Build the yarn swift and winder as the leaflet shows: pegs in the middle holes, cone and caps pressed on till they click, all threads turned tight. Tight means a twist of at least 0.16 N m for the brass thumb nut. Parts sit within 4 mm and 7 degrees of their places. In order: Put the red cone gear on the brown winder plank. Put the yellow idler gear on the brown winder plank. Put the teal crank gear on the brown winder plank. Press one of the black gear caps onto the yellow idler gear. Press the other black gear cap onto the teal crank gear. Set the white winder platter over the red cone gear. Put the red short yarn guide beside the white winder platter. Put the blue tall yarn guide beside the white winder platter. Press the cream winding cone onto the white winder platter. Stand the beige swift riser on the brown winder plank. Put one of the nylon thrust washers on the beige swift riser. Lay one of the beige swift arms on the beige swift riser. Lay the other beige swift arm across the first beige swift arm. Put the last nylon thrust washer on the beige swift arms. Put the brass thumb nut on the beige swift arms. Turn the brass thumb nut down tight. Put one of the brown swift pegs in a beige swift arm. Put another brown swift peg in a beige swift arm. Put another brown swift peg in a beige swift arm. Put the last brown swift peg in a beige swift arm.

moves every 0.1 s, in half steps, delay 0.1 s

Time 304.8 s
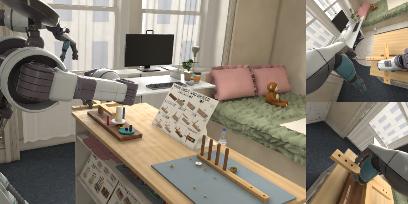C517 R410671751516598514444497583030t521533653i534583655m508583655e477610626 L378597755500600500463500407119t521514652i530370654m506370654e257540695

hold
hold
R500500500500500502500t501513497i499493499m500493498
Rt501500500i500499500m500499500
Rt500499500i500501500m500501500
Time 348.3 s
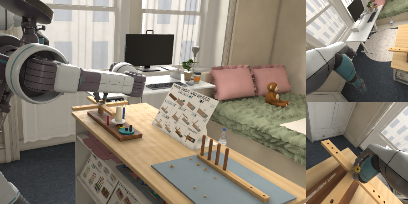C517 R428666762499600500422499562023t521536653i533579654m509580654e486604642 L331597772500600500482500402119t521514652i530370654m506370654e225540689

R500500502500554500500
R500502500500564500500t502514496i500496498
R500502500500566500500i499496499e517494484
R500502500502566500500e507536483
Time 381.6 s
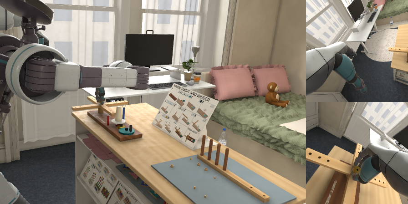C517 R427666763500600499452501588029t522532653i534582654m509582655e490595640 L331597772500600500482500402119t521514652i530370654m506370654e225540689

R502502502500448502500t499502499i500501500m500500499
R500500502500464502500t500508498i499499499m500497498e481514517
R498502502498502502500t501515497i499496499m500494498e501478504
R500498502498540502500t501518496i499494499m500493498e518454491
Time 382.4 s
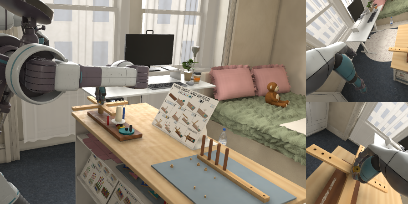C517 R428666763499600499451500587022t521535653i533579654m509578654e490592640 L331597772500600500482500402119t521514652i530370654m506370654e225540689

R498500502500564500500t502515496i500496499m500494498e497560491
R498500502500572498500t503514497m500495498e482582499
R498500502500584498500t503513497i500497499e470574513
R498500502500596498500t502511497i499498499m500496498
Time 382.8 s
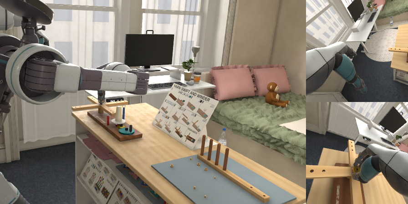C517 R428666763499600499496501600022t521535653i534578654m509578654e489603639 L331597772500600500482500402119t521514652i530370654m506370654e225540689

R498500502500606498500
R497500504499612496500e426514569
R497498504499616496500t503512497i500497499m500495498e411506579
R498498502497616495500t506515497i500496499m500493498e404480584
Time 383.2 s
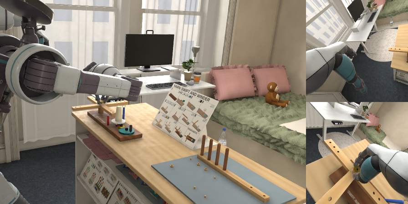C517 R428666763497600500564502577023t519535653i533578654m509579654e479610647 L331597772500600500482500402119t521514652i530370654m506370654e225541689

R498498502496616497500t508516496m499492497e400454586
R496498501497604495500t507510498i499497499m500495498e405444576
R498498500497568495500t501502500i499500500m500499500
R498498500496534497500t499499500i500501500m500499500
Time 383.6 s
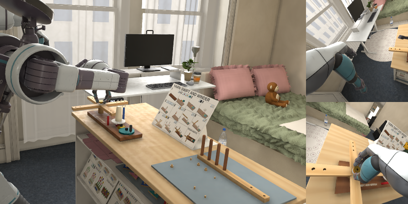C517 R428666763498600501600502507023t517536652i534578654m509580654e461604663 L331597772500600500482500402119t521514652i530370654m506370654e225540689

R500502498500482502500t500498500i500501500m500499499
Rt500498500i500501500
Rt500498500i500502500m500499499
R498500500t500497500i500503500m500502500
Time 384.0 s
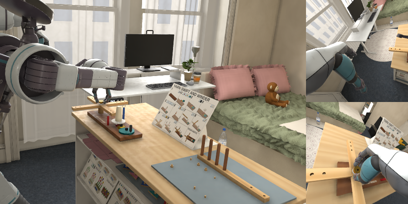C517 R428666763498600501600502506027t516533653i534579654m509581654e460603663 L331597772500600500482500402119t521514652i530370654m506370654e225540689

Rt500498500i500503500
Ri500501500
hold
R502500498500480500500
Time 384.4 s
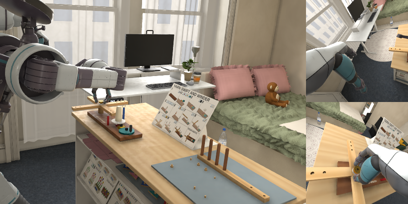C517 R427667763498600500600502506031t516531653i534583654m509583654e460603663 L331598772500600500482500402119t521514652i530370654m506370654e225540689

R502500500502442500500
R502500500502416500500t501500500i500501500m500501500
R502500498502406500500t503500500i500502500e584476440
R500498498502416500500t505504501i500499501m500496500
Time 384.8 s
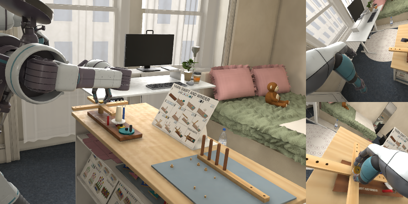C517 R428667763498600500592502540031t516531653i534582654m509583654e469602657 L331598772500600500482500402119t521514652i530370654m506370654e225540689

R501498496500440498500t504505501i500497501
R498502498500464500500t502500500m500495500
R498500502500484500500t501502500i500499500m499500500
Rt501507498i500498499m499498499
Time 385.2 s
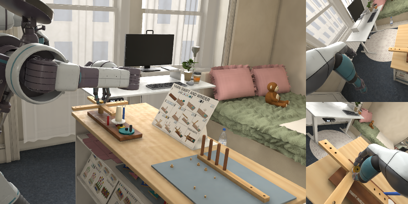C517 R428667763500600500565500576026t521534654i534581655m509580655e479598650 L331597772500600500482500402119t521514652i530370654m506370654e225540689

R500500500t501511498i499497499m500497499
Rt501507498i499498499
R502498500500506502500t501511498i499497499m500495498
R502500500500518500500t501514496i499495498m499493497e488498512
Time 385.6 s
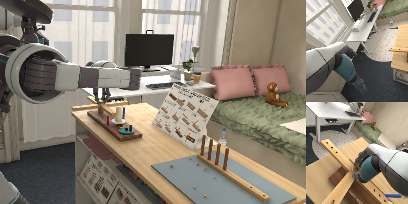C517 R428667763500600500563501577024t522535653i533579654m509580654e480598649 L331597772500600500482500402119t521514652i530370654m506370654e225540689

R500500502500526500500
R500498500500528500500t502517495i500493498m500491497
R502498500500530500500t503519495i499493499m500490497
R502498500500530498500t505521494i499492498m500489496e473520518
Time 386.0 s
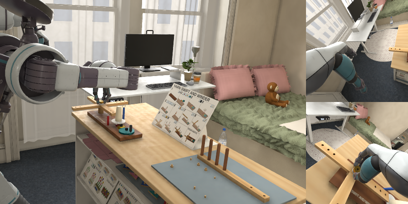C517 R427667763499600500575501567022t519536653i533578653m509580654e477599652 L331598772500600500482500402119t521514652i530370654m506370654e225540689

R502498498498526498500t506522494m499488496
R502500498498518500500m499488495
R502500498500512500500t508523494
R502498498500510500500
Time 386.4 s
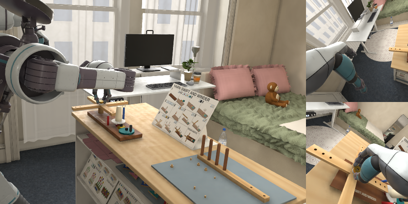C517 R427667763499600500585501553022t517536653i534577654m509580655e472602655 L331598772500600500482500402119t521514652i530370654m506370654e225540689

R500500498500498500500
Rt509523493m499487495
hold
hold
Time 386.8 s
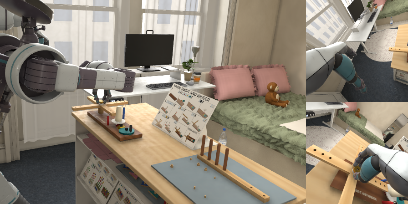C517 R427667763499600500585501553022t518536653i534577654m509580654e472603655 L331597772500600500482500402119t521514652i530370654m506370654e225540689

hold
Rt505513497i499496499m499493497
Rt500501500i500499500m500499500
Rt500499500i500501500m500501500
hold
Rt501500500i500501500m500501500
R500500500t501500500i500501500
Rt501497500i500503500m500503500
Ri500504500
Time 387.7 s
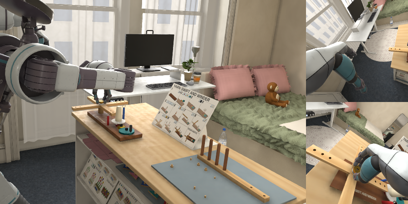C517 R428667763499600500585501552027t518534653i534580654m509582655e472603655 L331597772500600500482500402119t521514652i530370654m506370654e225540689

Ri500503500
Rt501499500
Rt502500500
Rt502500500
Rt502500500i499501501
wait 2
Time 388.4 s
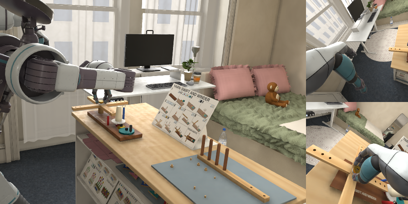C517 R428667763499600500585501552032t521532653i534584655m509585655e472603655 L331597772500600500482500402119t521514652i530370654m506370654e225540689

R500492500t501498500i500502500m500502500
R502482498t501502500i500497500m500498500
R509468493t500501500i500498500m500499500
R519460483t500507499i500495499m500496499
R538458465t500501500i500498500m500498500e543474468
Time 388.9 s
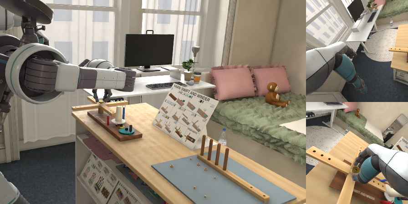C517 R428663762499600500585501552031t522532653i533583655m509584655e473601654 L331598772500600500482500402119t521514652i530370654m506370654e225540689

R557464446i500499500m500499500e560476451
R574470431t500506499i500496499m500497499e571482434
R581474424498502502500t500500501i500499500m500498500e573486424
R585474422t500501500i500499500m500499500e572484418
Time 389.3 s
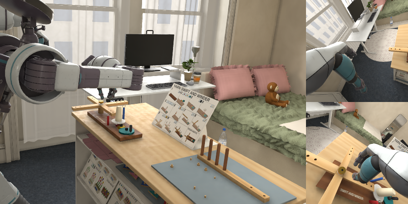C517 R439655752499600500585501552025t522535653i533580654m509582654e485597645 L331598772500600500482500402119t521514652i530370654m506370654e225540689

R585476422498502500500t500505499i500498500m500497500e568484415
R583478422t500499500i500501500m500500501e564486413
R583480422t500499500m500501500e559488408
R585482422498502502500t500497501e555488405
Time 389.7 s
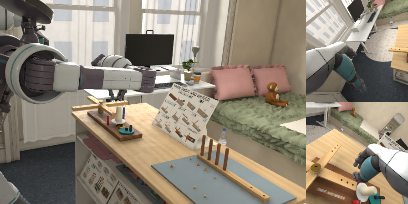C517 R457650736499600500586500551019t522539652i534578654m509579654e500594627 L331598772500600500482500402119t521514652i530370654m506370654e225540689

R585488420e550488403
R585498420498502500500e544494400
R585498420500502500500e538494397
R583502420e534496396
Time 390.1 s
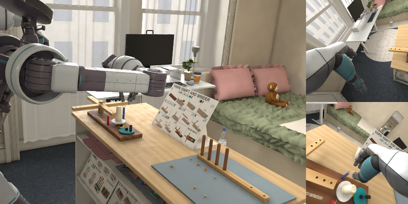C517 R472648721499600500586501550024t521536653i534580655m509581654e511592606 L331598772500600500482500402119t521514652i530370654m506370654e225540689

R585502420498502500500e531496393
R585498420e522494396
R585498420500502500500e516492395
R585502420e512494395
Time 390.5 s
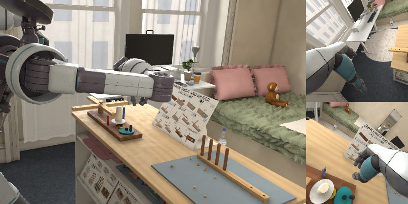C517 R491648705499600500587501549024t521536653i534580655m509581654e517591584 L331597772500600500482500402119t521514652i530370654m506370654e225540689

R585502420500502500500e508494396
R585500420e504492397
R585500420500502500500e497494400
R583500420e493494404
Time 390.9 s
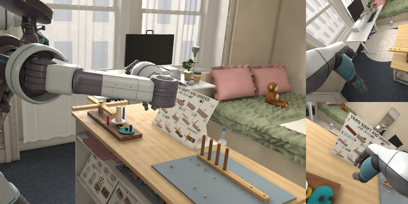C517 R511648686499600500588500548024t521536653i534580655m509581654e519589561 L331597772500600500482500402119t521514652i530370654m506370654e225540689

R583498420500502500500e490492407
R583502420e488494411
R585502420500502500500e485492417
R587498421500502500500
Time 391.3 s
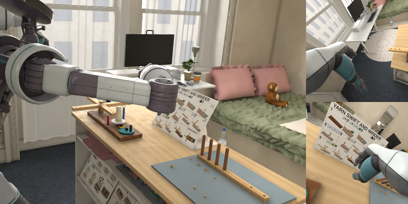C517 R529648669499600500588501547024t521536653i534580655m509581654e518588541 L331598772500600500482500402119t521514652i530370654m506370654e225540689

R586500418
R583500420500502500500 L500500500
R585500420e478490436
R583502420500502500500
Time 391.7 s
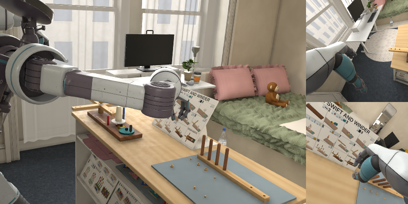C517 R547648652499600500589501546024t521536653i534580655m509581654e514587524 L331597772500600500482500402119t521514652i530370654m506370654e225540689

R585500420
R583502420500502500500
R581502424
R569508436500502498500
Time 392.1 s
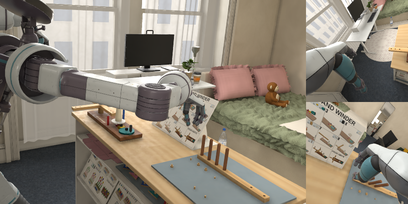C517 R563648638499600499589501546024t521536653i534580655m509581654e509586513 L331597772500600500482500402119t521514652i530370654m506370654e225540689

R554512450e489494478
R533516469
R514514486
R503512496
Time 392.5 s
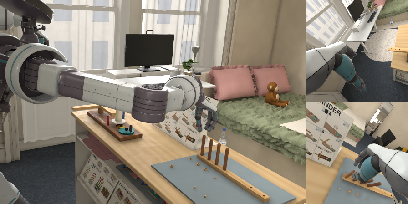C517 R577650625499600500589501545024t521536653i534580655m509581654e507585508 L331597772500600500482500402119t521514652i530370654m506370654e225540689

R502504500500502500500
hold
hold
hold
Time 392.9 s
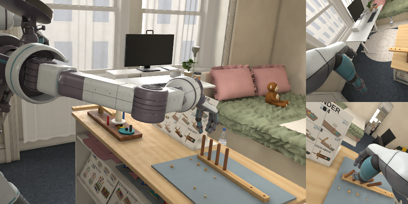C517 R577652624499600500590501544024t521536653i534580655m509581654e507585508 L331597772500600500482500402119t521514652i530370654m506370654e225540689

hold
R498502500
R498510502
R500522502
R500540502
R500556500
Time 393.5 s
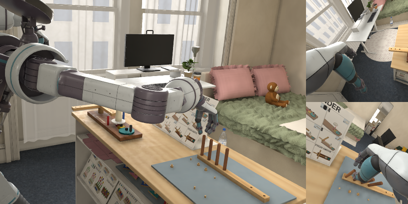C517 R577654625499600500590501544024t521536653i534580655m509581654e507586508 L331597772500600500482500402119t521514652i530370654m506370654e225540689

R500566500
R500566500
R500556500
R500542500
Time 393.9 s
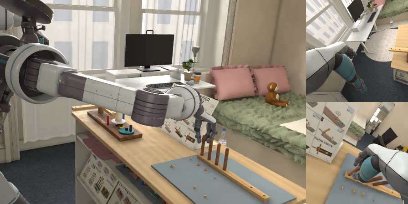C517 R577667625499600499590501544024t521536653i534580655m509581654e507589509 L331597772500600500482500402119t521514652i530370654m506370654e225540689

R500524500
R498510500
hold
hold
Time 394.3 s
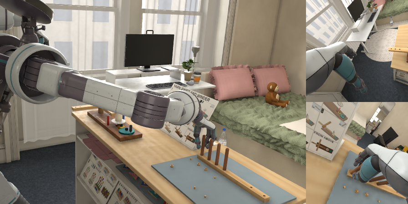C517 R577673625499600500590501544024t521536653i534580655m509581654e507591510 L331597772500600500482500402119t521514652i530370654m506370654e225540689

Rt500503500i500498500m500499500
Rt500506500i500495500m500495500
hold
Rt500505500i500495500m500495500
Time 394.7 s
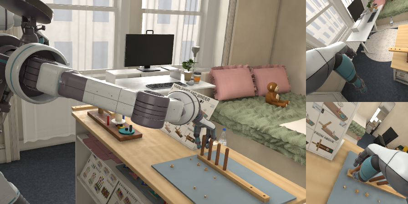C517 R577672625499600500590501544017t522540653i534577655m509578654e507591510 L331597772500600500482500402119t521514652i530370654m506370654e225540689

Rt500505500i500495500m500495500
Ri500495500m500495500
Rt500505500i500495500m500495500
Rt500501500i500499500m500499500
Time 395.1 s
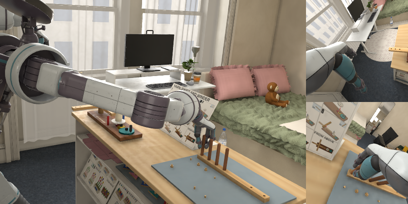C517 R577672625499600500590501544008t522544654i534572655m509573655e507591510 L331597772500600500482500402119t521514652i530370654m506370654e225540689

Rt500505498i500499499m500499499
Rt501509497i499497499m499497498
Rt501512496i499495498m499495497
Rt501510497
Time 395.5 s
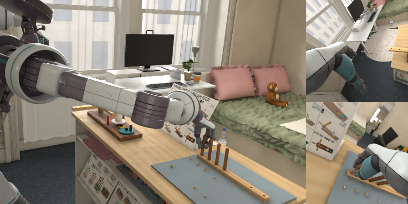C517 R577672625499600500590501544006t522546653i534571655m509573654e507591510 L331597772500600500482500402119t521514652i530370654m506370654e225540689

Ri499495498m500494498
Rt500506498i499497499m500496499
hold
hold
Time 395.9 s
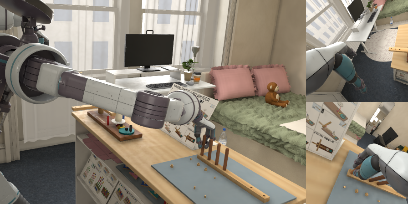C517 R577672625499600500590501544005t522546653i534570654m509572654e507591510 L331597772500600500482500402119t521514652i530370654m506370654e225540689

R500498500
R500492500
R498478502e500488498
R495466505e499484494
R481458519500498500500
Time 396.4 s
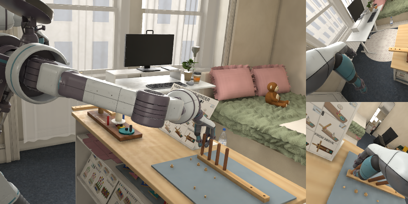C517 R577669625499600500590501544005t522546653i534570654m509572654e507590510 L331597772500600500482500402119t521514652i530370654m506370654e225540689

R464458537500494500500
R444462558500492500500
R430470572500492500500
R421476581500492500500e518498539
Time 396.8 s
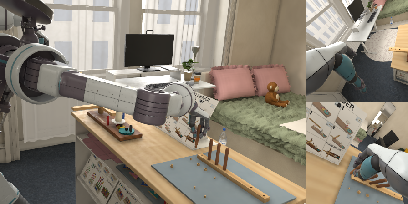C517 R568661634500600500588500548005t522546653i534570654m509572654e508589511 L331597772500600500482500402119t521514652i530370654m506370654e225540689

R421476581500490500500t500508498i499496499e519496546
R421476581500490502500t500509498m500495498e520498552
R421476581500490502500t500510497i499495498e520500554
R419478580500490502500e521500562
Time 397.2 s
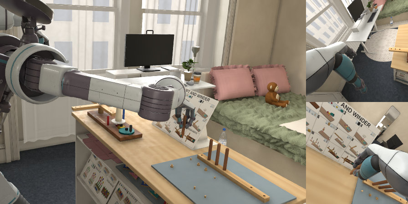C517 R551656651499600500585500553005t522546653i534570655m509572654e512588520 L331597772500600500482500402119t521514652i530370654m506370654e225540689

R419476580500490500500m500494498
R418476582500490500500
R420476583500490500500
R420476583500490502500e516496577
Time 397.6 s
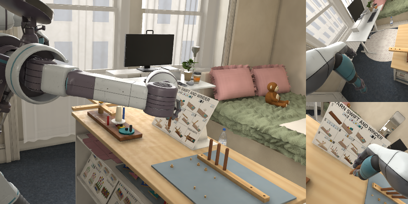C517 R533651668499600500580500559004t522546653i534570654m509572655e516589534 L331597772500600500482500402119t521514652i530370654m506370654e225540689

R421476581500490502500e514492581
R421476581500490500500e511492585
R419478580500490500500e509496586
R419476580500490500500e506496590
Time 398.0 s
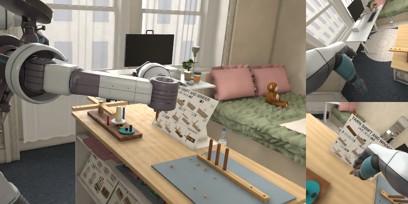C517 R517646684499600500576501565004t522546653i534570654m509572655e519588551 L331597772500600500482500402119t521514652i530370654m506370654e225540689

R419476580500490500500e502494591
R419476580500490500500e497492595
R421474581502490500500e493490596
R421478581500490500500e489492597
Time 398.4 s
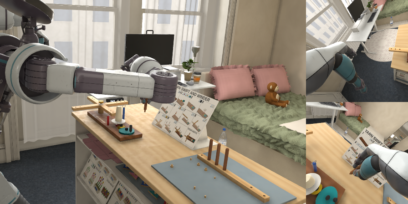C517 R499641701499600500571501570004t522546653i534570654m509572655e519587570 L331597772500600500482500402119t521514652i530370654m506370654e225540689

R421478581500490500500e485492599
R418476582502490500500e481490598
R419480580502490500500e477492598
R419482580502490500500e471492597
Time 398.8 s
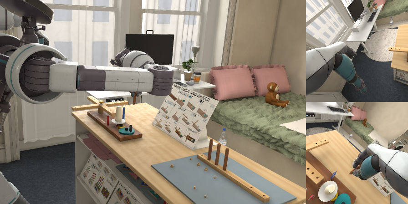C517 R482637718499600500566501575004t522546653i534570654m509572655e516585591 L331598772500600500482500402119t521514652i530370654m506370654e225540689

R419492580500490500500e467496596
R419504580500490500500e461502595
R419514580500490500500e457508592
R419514580502490500500e454508588
